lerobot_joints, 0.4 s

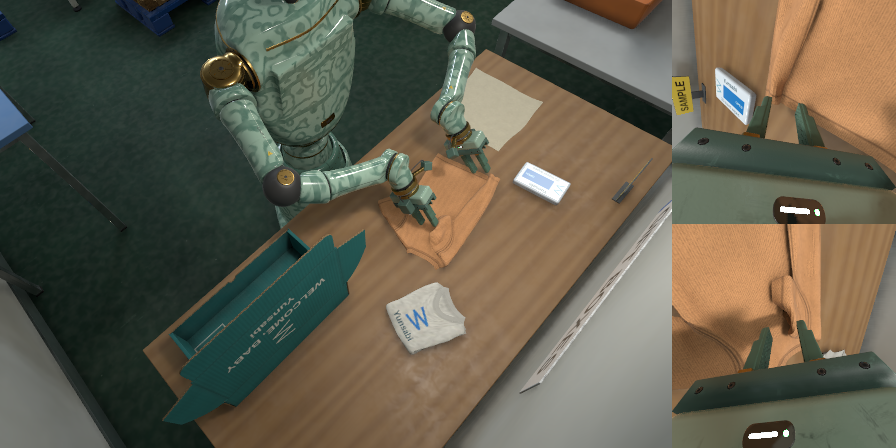R joints 86 21 -101 90 64 -72 3, 596 -53 49, 55 11 -83, 81 18 56, 35. L joints 72 37 -85 99 54 -88 18, 597 188 45, 61 11 -78, -77 -15 -62, 34. Torso joints 296. Base. Camera 898 -588 1128, -39 29 -87, 71 70 -9
{"right_j1.pos": 86.4, "right_j2.pos": 21.3, "right_j3.pos": -101.1, "right_j4.pos": 90.2, "right_j5.pos": 64.2, "right_j6.pos": -71.9, "right_j7.pos": 2.7, "right_grip.pos": 32, "left_j1.pos": 72.4, "left_j2.pos": 36.7, "left_j3.pos": -85.3, "left_j4.pos": 99.0, "left_j5.pos": 54.4, "left_j6.pos": -87.8, "left_j7.pos": 18.2, "left_grip.pos": 31, "t1.pos": 296.5, "forward.pos": 0.0, "left.pos": 0.0, "turn_left.pos": 0.0}

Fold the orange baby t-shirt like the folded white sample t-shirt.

{"right_j1.pos": 93.8, "right_j2.pos": 23.2, "right_j3.pos": -100.9, "right_j4.pos": 96.3, "right_j5.pos": 86.9, "right_j6.pos": -82.0, "right_j7.pos": 1.5, "right_grip.pos": 42, "left_j1.pos": 77.9, "left_j2.pos": 38.5, "left_j3.pos": -82.4, "left_j4.pos": 105.4, "left_j5.pos": 79.3, "left_j6.pos": -100.5, "left_j7.pos": 19.8, "left_grip.pos": 36, "t1.pos": 297.2, "forward.pos": 0.2, "left.pos": 0.1, "turn_left.pos": 0.0}
